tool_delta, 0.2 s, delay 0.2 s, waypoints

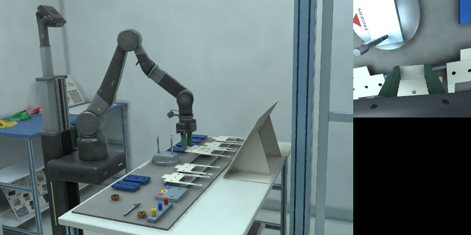R 26 504 1705, 0 100 0, 50 0 86, 39. Base. Camera 585, -1 21 98, 100 4 0

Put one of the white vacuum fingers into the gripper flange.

R519500438500500533490 B500499501
